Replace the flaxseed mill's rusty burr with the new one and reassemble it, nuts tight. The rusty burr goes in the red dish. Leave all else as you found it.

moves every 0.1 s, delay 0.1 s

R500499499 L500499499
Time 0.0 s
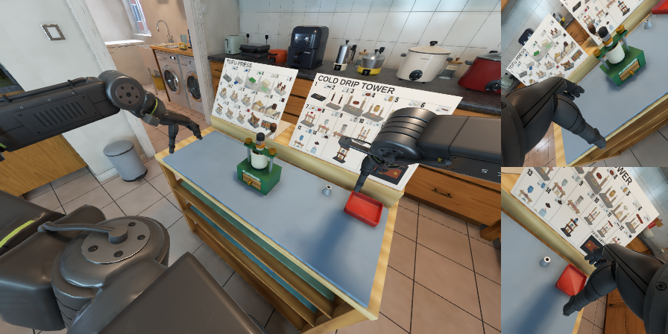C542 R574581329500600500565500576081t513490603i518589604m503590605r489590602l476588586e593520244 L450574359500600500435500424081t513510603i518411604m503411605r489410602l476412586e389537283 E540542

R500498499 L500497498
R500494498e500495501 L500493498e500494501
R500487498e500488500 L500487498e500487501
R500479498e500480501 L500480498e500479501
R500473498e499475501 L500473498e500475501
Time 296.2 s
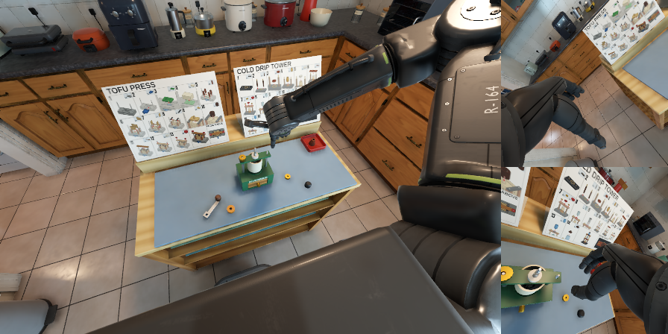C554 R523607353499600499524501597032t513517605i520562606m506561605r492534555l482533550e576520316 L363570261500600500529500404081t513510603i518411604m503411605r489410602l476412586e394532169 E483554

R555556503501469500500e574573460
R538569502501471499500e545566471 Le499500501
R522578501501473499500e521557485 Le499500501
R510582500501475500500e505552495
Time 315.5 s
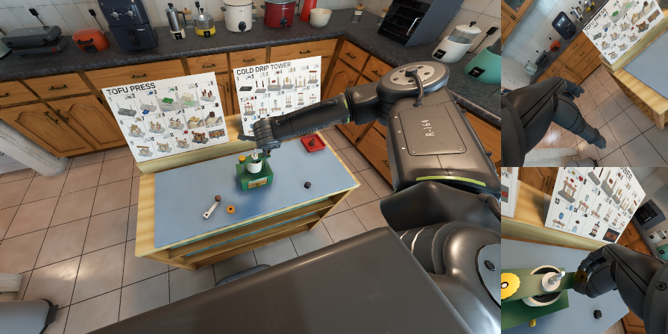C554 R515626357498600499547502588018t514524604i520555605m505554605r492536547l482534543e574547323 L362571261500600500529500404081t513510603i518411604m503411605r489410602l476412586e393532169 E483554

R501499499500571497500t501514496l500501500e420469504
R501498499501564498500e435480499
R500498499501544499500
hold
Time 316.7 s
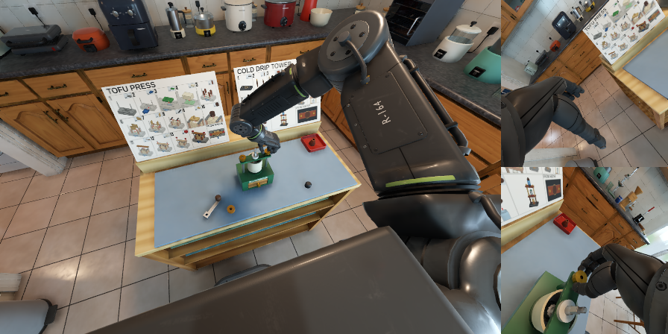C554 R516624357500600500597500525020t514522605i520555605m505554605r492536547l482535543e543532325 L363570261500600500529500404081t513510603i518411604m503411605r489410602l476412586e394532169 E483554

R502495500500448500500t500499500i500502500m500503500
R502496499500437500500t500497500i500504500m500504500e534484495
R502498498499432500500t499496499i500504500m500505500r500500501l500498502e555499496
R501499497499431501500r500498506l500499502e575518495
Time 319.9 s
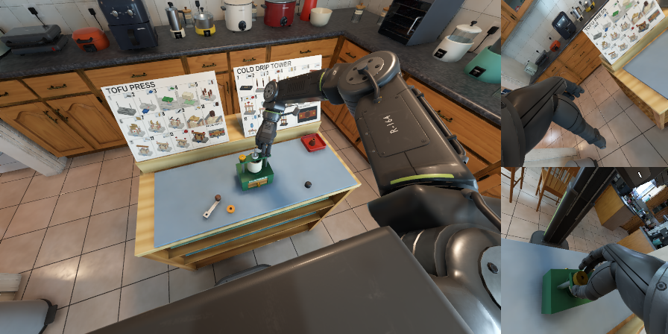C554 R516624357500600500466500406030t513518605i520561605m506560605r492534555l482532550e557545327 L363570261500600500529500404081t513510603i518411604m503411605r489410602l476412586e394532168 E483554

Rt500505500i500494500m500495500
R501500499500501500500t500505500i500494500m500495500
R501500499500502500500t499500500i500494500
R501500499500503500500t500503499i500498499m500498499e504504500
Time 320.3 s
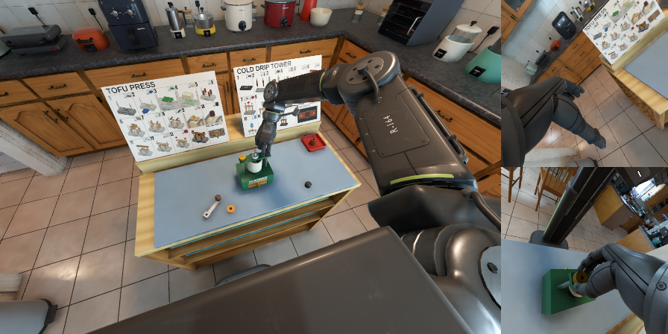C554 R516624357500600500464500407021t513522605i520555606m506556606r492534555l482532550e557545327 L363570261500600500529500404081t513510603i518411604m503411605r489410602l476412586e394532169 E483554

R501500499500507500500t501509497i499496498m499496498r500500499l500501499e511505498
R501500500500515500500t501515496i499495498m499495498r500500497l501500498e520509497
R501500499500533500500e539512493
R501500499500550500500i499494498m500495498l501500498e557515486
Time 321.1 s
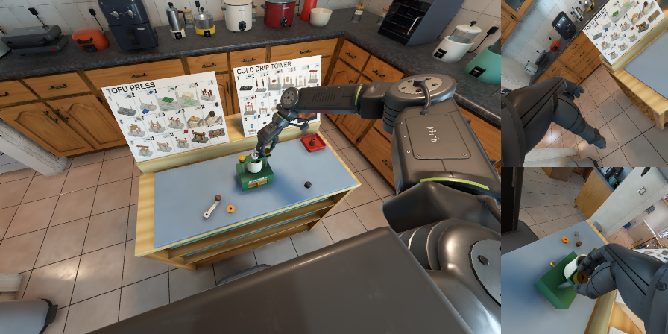C554 R516625357502600500408502461018t511524604i521554605m505554605r492534551l483533546e579551321 L362570261500600500529500404081t513510603i518411604m503411605r489410602l476412586e393532169 E483554

R501499499500556502500t503513496i498492497r500500498
R500499499500542502500
R500499499500532502500t503513496r500501498l500501499
R500500499500527501500
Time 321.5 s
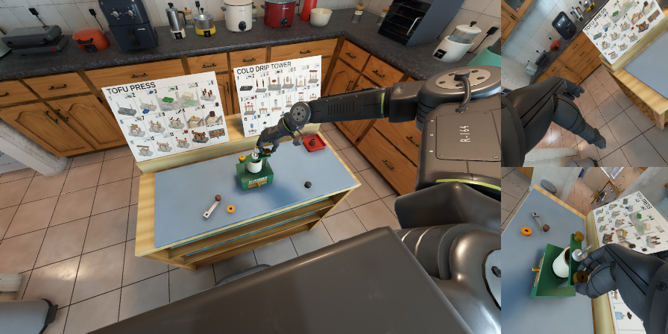C554 R516625358501600500403501523018t512524604i520555605m505554605r492534549l482533544e590545316 L362570261500600500529500404081t513510603i518411604m503411605r489410602l476412586e393532169 E483554

R501499499500526500500e485467503
R501499498500526500500e491479501
R500500497500528500500e507506497
R500500498500530501500e519526493
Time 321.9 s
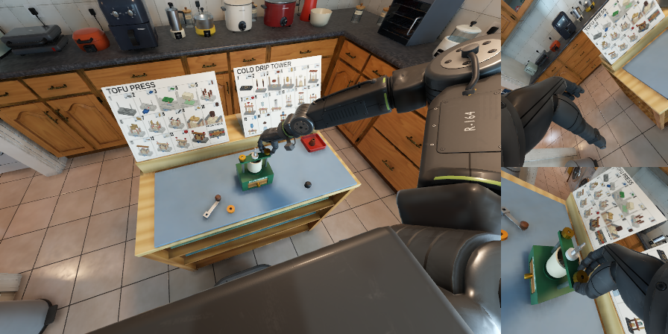C554 R516625357501600500414501551018t512524604i520555605m505554605r492535548l482534544e586535316 L363570261500600500529500404081t513510603i518411604m503411605r489410602l476412586e394532169 E483554

R501499499500532501500e522538492
R502499499501535500500
R502499499501546500500t505514496i498492498r500501499l500501499
R501499500501557499500
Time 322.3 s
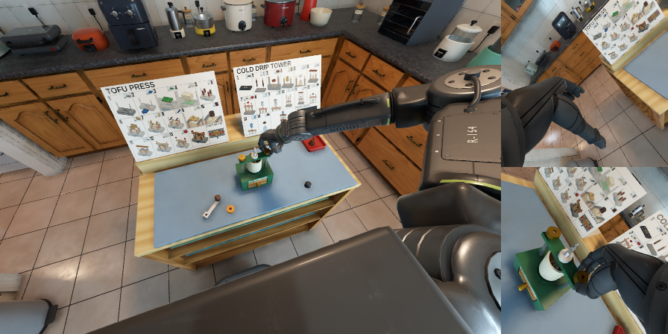C554 R515625357500600499438501578018t512524604i521555605m505555605r492535548l482534544e591544314 L362570261500600500529500404081t513510603i518411604m503411605r489410602l476412586e393532168 E483554

R501499500501566500500e472516519
R501499499500570500500e458508524
R500500499500571500500e442490527 Le499500501
R500500498500571499500e425468527
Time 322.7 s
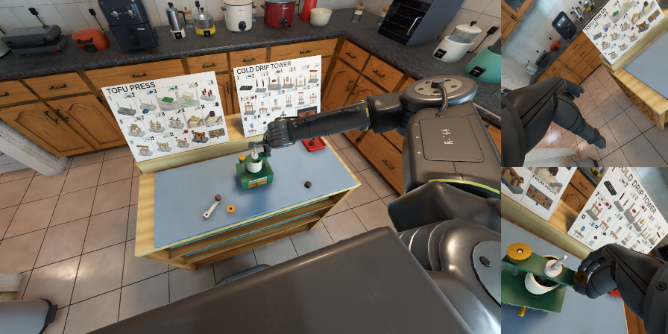C554 R516625357499600499507501600018t513524604i520555605m505554605r492535547l482535543e585551319 L362570261500600500529500404081t513510603i518411604m503411605r489410602l476412586e393532169 E483554

R501500499500570498500e415453521
R502499499500571497500e415453512
R502499499500571498500e421465504
R501498499500566498500e434481500
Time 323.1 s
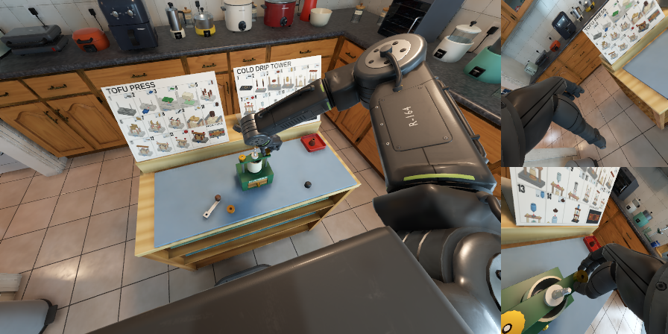C554 R516625357499600500576501565018t513524604i520555605m505554605r492535547l482535543e561539326 L363570261500600500529500404081t513510603i518411604m503411605r489410602l476412586e394533169 E483554

R501498499500546499500e456490498
hold
R501499499499509500500
hold
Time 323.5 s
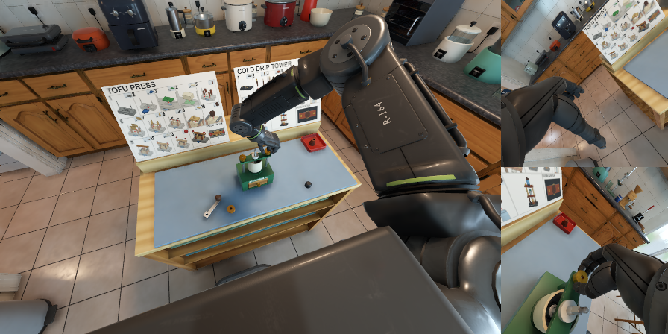C554 R516625357500600501598500520018t513524604i520555605m505554605r492535547l482535543e544533326 L363570261500600500529500404081t513510603i518411604m503411605r489410602l476412586e394532169 E483554

hold
Rt502513497r500501500
R502499499500499500500t501506499i499496499m500497499
R502499499500497500500t500499500i500500499m500501500r500499500e497496499
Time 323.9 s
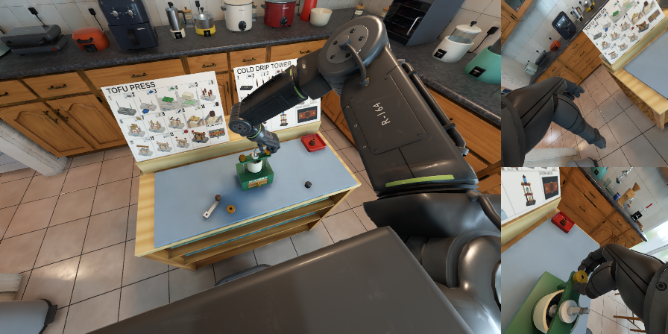C554 R516625357500600500598500519018t513524604i520555605m505554605r492536547l482535543e544533326 L363570261500600500529500404081t513510603i518411604m503411605r489410602l476412586e394532169 E483554

R502498499500490500500i500501500r500499500e498492498
R502497499500481500500t500499500i500502500m500502500
R502496499500464500500t500499500i500502501m500502500
R502495499500448500500t500497500i500503500m500504500
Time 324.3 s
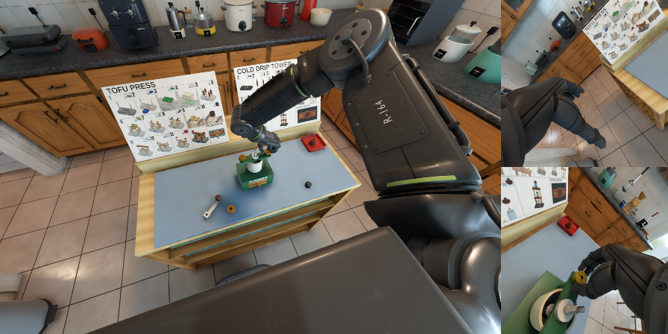C554 R516624357500600500595500532023t513521605i520556605m505556605r492535547l482535543e544531325 L363570261500600500529500404081t513510603i518411604m503411605r489410602l476412586e394532169 E483554

R502496499500437500500m500503500e534484495
R502498498500432500500e555498496
R501499498500431501500t500499499e575517495
R500500498500431501500m500501500r500500502l500500502e588532490
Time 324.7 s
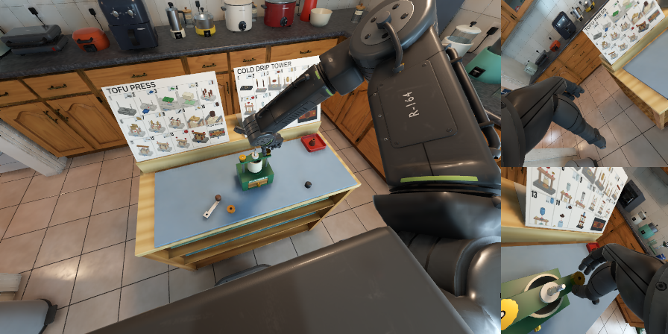C554 R516623358501600499551500586028t513518604i520559605m505559605r492535547l482535543e554526324 L363570261500600500529500404081t513510603i518411604m503411605r489410602l476412586e394532169 E483554

R501499499500431501500t499500500i500501500r500499503l500499502e587541483
R502499499501431501500r500498504l501498505e580541476
R503499500501432501500t500500501r500499505l500499503e565535474
R504500500501434502500e546525477
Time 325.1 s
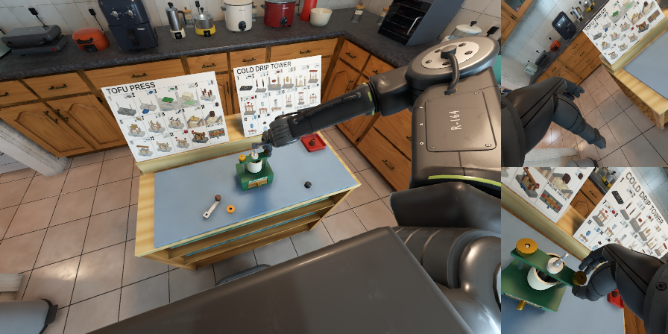C554 R515624357501600498474502596029t512518604i520560605m505560605r492534551l482533546e580537319 L362570261500600500529500404081t513510603i518411604m503411605r489410602l476412586e393533169 E483554

R503499501501441502500l500500501e524507486
R502498501501450503500r500500502l500500501e506493495
R501497503501458502500m501500500e501496499
R500498503500460501500l500500501e503517500
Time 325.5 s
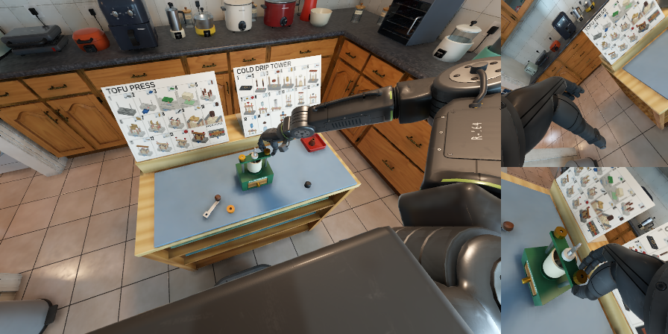C554 R516624357501600499419502559030t513518605i520560605m505560605r492534554l482533548e591542314 L362570261500600500529500404081t513510603i518411604m503411605r489410602l476412586e393533169 E483554

R500499502500456501500l501500502e507539499
R501499500500449501500
R502499498500441502500
R501498498500436502500e472525517
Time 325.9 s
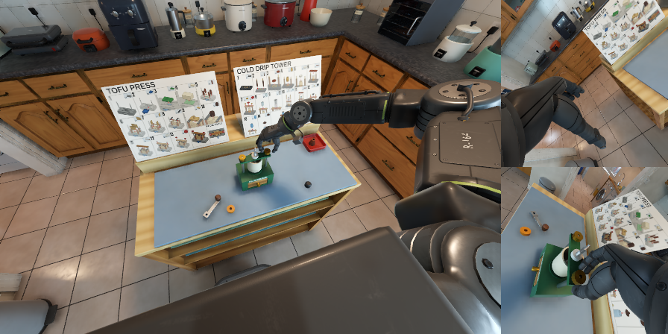C554 R516623358502600500401502512030t513518605i520560605m506560605r492534555l482533550e592549314 L362570261500600500529500404081t513510603i518411604m503411605r489410602l476412586e393532169 E483554

R499499498499432502500e457515523
R499500499499431501500
R499501499499437501500e444501524
R499504498499446500500e443487521
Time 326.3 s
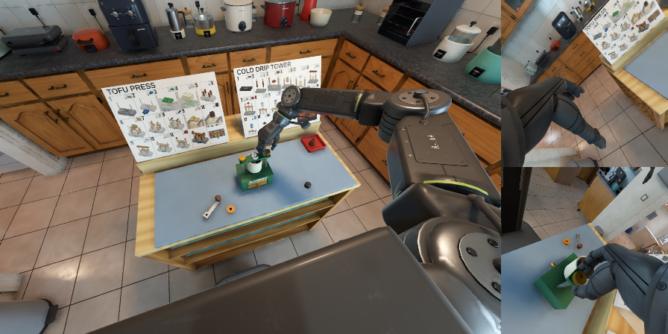C554 R516624357500600500421500439030t513518605i520560605m506560605r492534555l482533550e581557320 L363571261500600500529500404081t513510603i518411604m503411605r489410602l476412586e393533169 E483554

R499505497500453500500e435465519 Le499503501
R501502499501464499500e440459513
R503499502502478499500
hold
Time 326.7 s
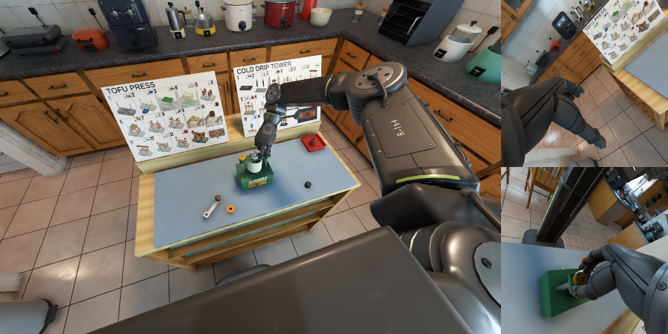C554 R515625356499600499461498408030t513517605i520560605m506560605r492534555l482533550e562549327 L363570261500600500529500404081t513510603i518411604m503411605r489410602l476412586e394532168 E483554

hold
hold
hold
hold
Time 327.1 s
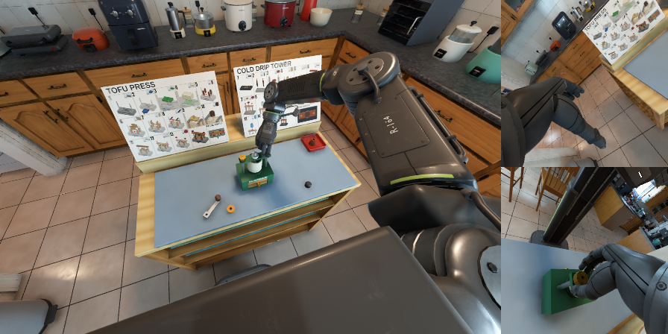C554 R516625357499600500466500406030t513518605i520560605m506560605r492534555l482533550e557546327 L363570261500600500529500404081t513510603i518411604m503411605r489410602l476412586e393533168 E483554

hold
R501499499t500506500i500496500m500495500
R501498499500501500500
Rt500506500i500496500m500495500
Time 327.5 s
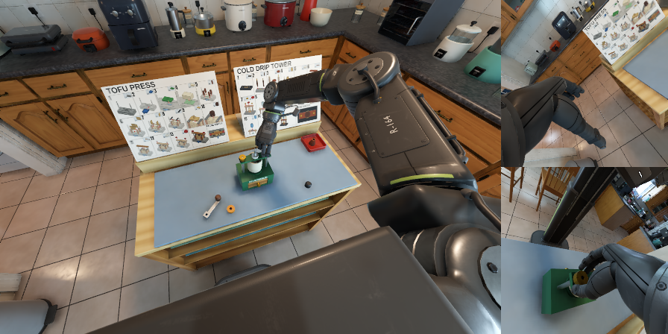C554 R516625357500600500466500406026t513520605i520559605m506558605r492534555l482533550e558545327 L363570261500600500529500404081t513510603i518411604m503411605r489410602l476412586e394533169 E483554

R501499499500502500500i500496500m500495500
R501499499500502500500t500500499i500496500m500499499
R501499499500503500500i500496500m500500499e505505500
R501499499500507500500t500503499i500499500m499498499e511507499
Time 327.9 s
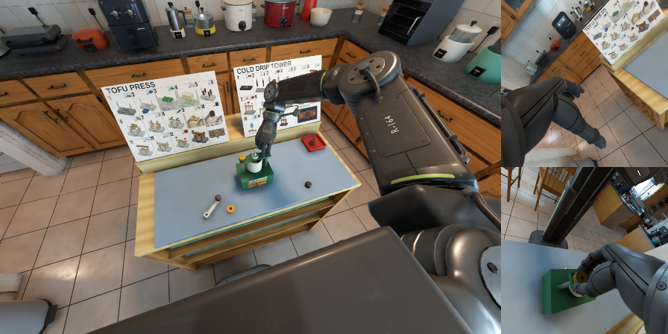C554 R516624357500600500464500407021t513521605i520554605m506556606r492534555l482533550e558545327 L363570261500600500529500404081t513510603i518411604m503411605r489410602l476412586e394533168 E483554

R501500499500515500500t500509498i500498499m499495499
R501500499500533500500t501514497i499496498m499493498r500500498l500500498e536510494
R501500499500550500500e556514486
R502500499500563500500i499496499m500494498r500500497e567517479 Le499500501
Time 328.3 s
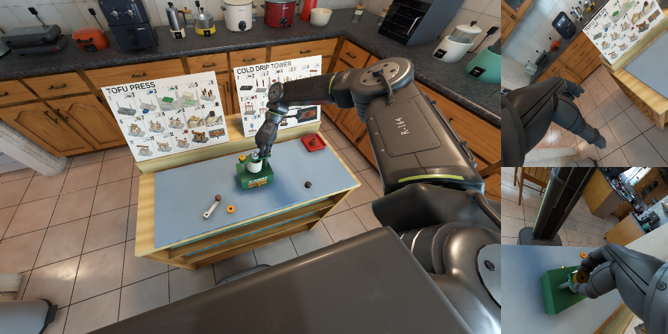C554 R516625357501600500443500418019t513523604i520553605m505555605r492534554l482533549e564547326 L363570261500600500529500404081t513510603i518411604m503411605r489410602l476412586e394533168 E483554

R502499500500568501500t501514496m500494498l500500498
R502499500501570501500t501515496i499495499m500493498r500500498
R501500500501568501500t501515496i499493498m500491497r500500498l501500498e542487477
R501500499501556501500r500500498l501501498
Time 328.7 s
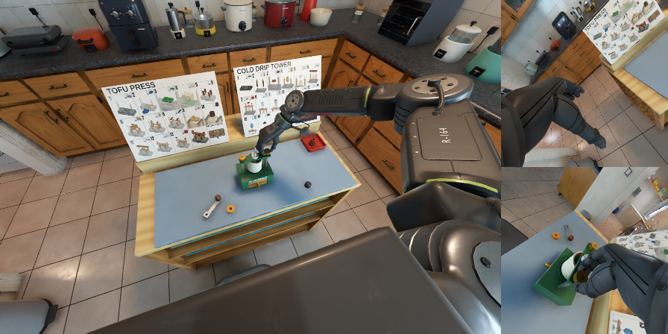C554 R516625358502600500402502481018t513525604i520555605m505556606r492533552l482533547e584550319 L362570261500600500529500404081t513510603i518411604m503411605r489410602l476412586e393533169 E483554

R501500499500542502500m500490496r500500498
R501500500500531502500
R501500500500527501500r500501498l500500498e489467502
R501500499500526500500e483464504
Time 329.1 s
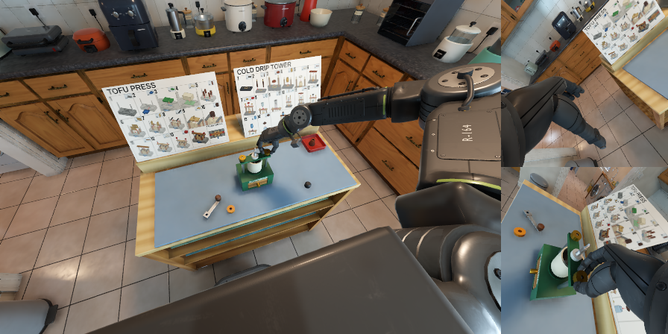C554 R516625358500600500405500530018t513524604i520554605m506555605r492534550l483534545e590544316 L362570261500600500529500404081t513510603i518411604m503411605r489410602l476412586e393533169 E483554

R502500498500526500500e489476502
R501500498499528500500
R501500499500529501500m499491497r499501499l499501499e519526493
R502500500501531501500e522538492
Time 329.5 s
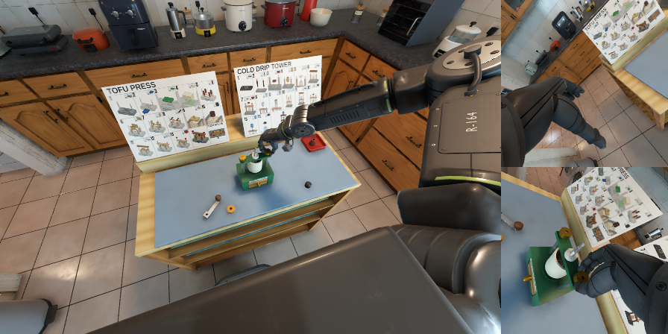C554 R516625357501600499418501557018t512524604i520553605m506556605r492534548l482534543e587536316 L363570261500600500529500404081t513510603i518411604m503411605r489410602l476412586e394533169 E483554

R503499500501534500500
R503500500501544500500
R502500500500556500500
R502500500501566500500
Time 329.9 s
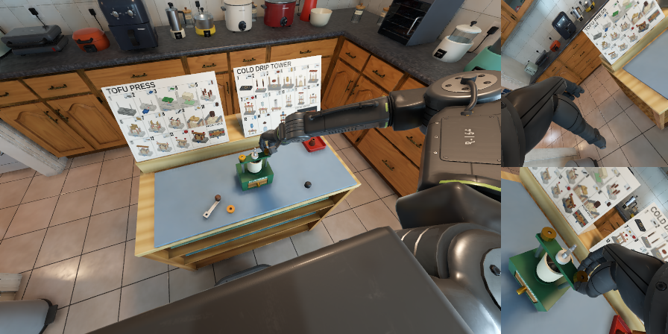C554 R516625357500600499449501586018t513525604i520554605m505556606r491535547l481535542e592546314 L363570261500600500529500404081t513510603i518411604m503411605r489410602l476412586e393533169 E483554

R502500500501570500500e459509524
R502500499500571499500e444492527 Le500499500
R501501499500570499500e428467527
R502500499500570498500e416454522 Le500498501
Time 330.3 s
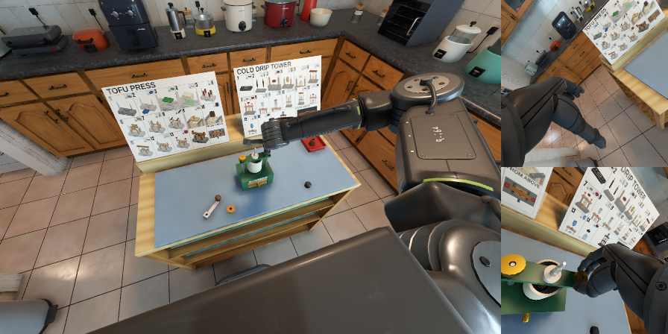C554 R515625357498600499525501597018t513525605i520554605m505555605r491535547l481535542e581550321 L363570261500600500529500404081t513510603i518411604m503411605r489410602l476412586e393533169 E483554

R503499499500571498500e415453513
R503499499500571498500e421464505
R503499499500568498500e432479500
R502499499500548499500
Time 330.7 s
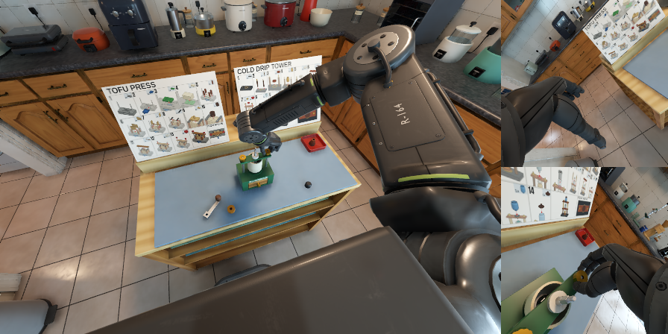C554 R516625358499600500587501549018t514524605i520554605m505555605r491535547l481535542e556536326 L363570261500600500529500404081t513510603i518411604m503411605r489410602l476412586e394532169 E483554

R502499498500526499500e475497499
hold
hold
hold
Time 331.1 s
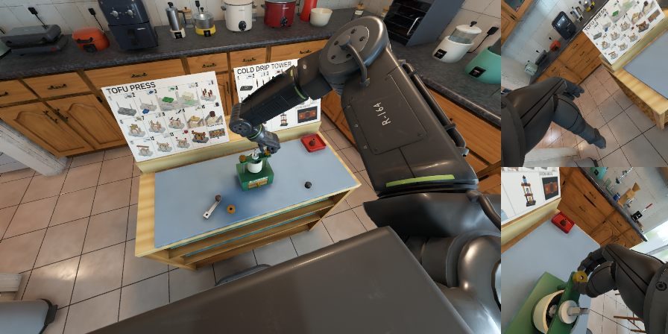C554 R516625357500600500598500519018t514524605i520553605m505554605r491535547l481535542e544533326 L363570261500600500529500404081t513510603i518411604m503411605r489410602l476412586e394532168 E483554

hold
Rt500508498i499497499m500496499
R503499499500496500500t500499500i500499500m500499500e497497499
R503498499500490500500i500501500m500501500e499493498
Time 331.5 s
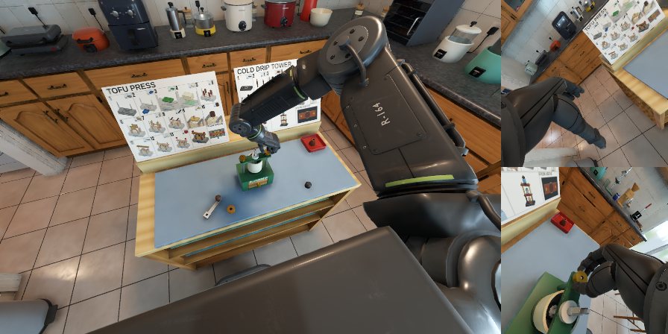C554 R516625357500600500598500518018t514523605i520554605m505555605r491535547l481535542e544533326 L363570261500600500529500404081t513510603i518411604m503411605r489410602l476412586e394532168 E483554

R503497499500480500500t500499500i500502500m500502500
R502496499500464500500t500499500i500503500m500503500
R502495499500448500500t499498500i500503500m500503500
R502496499499436500500t498497499i500504500m500504500r500499503l500499503e534484495
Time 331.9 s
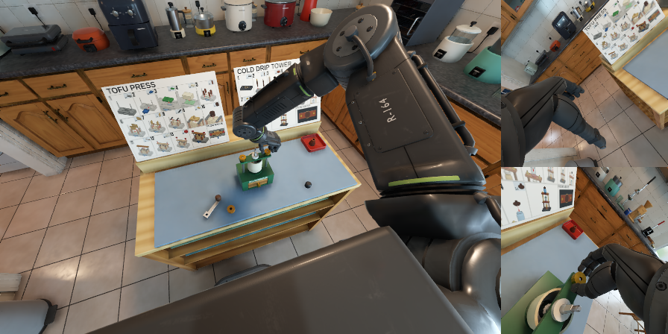C554 R517624358500600500590500544024t515519605i520556605m505557605r491535547l481535542e545530325 L363570261500600500529500404081t513510603i518411604m503411605r489410602l476412586e394532168 E483554

R501498498499431500500e555499496
R500499497499430501500t498499499i500503500r500498504l501498505e575517495
R500500498500430501500t499500500r500499505l501499502e587533490
R501499499501430502500t500501500r500500504e588540482
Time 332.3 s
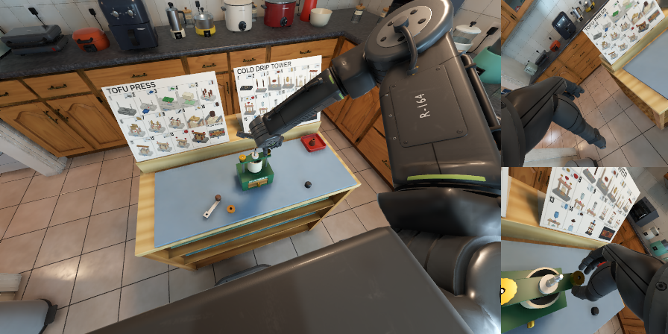C554 R516624357501600498534501594030t513517604i520560605m505560605r491534551l482533546e560528324 L363570261500600500529500404081t513510603i518411604m503411605r489410602l476412586e394532169 E483554

R502499500501430502500l500500501e581541475
R502498500501431501500r500500502e566535473
R503499500501433501500e546525477
R502498500501441502500r500500501l501500501
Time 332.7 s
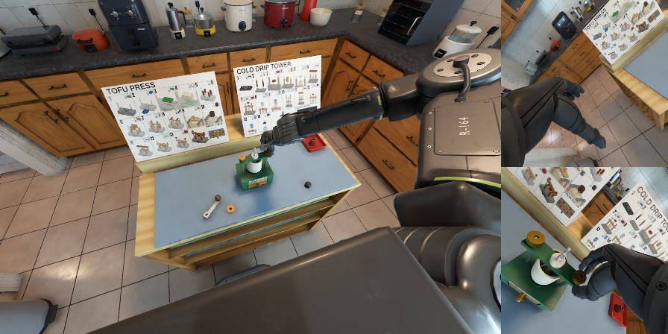C554 R516624357502600498456503590030t513518604i520560605m505560605r492533555l482533548e586540317 L362570261500600500529500404081t513510603i518411604m503411605r489410602l476412586e393532169 E483554

R501498501501450503500l501500501e506492495
R500497503502458503500l500500501e501496499
R500497502502459502500l500500502e505519499
R501498501501455501500e507538499
